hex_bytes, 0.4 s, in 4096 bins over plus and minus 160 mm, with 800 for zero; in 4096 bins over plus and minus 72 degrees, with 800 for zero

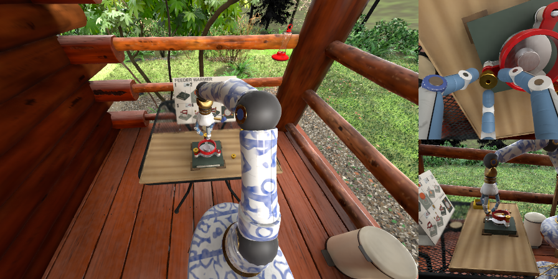R -17 533 543, 1 100 1, -67 1 -74, 31, tips 0 -24 147, 20 13 146, -21 12 146. Camera 1378, 0 73 69, 100 0 0

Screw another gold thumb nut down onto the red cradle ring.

7FC8028168058022E5D858008508007DD7D68018347E6801
